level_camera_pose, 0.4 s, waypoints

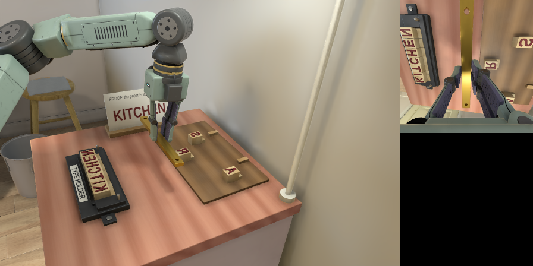R -71 393 639, -11 99 -5, 87 12 48, 20. Base. Camera 495, 3 52 85, 100 -6 0
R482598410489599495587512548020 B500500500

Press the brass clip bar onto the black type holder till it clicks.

R463599400483598491587519546000
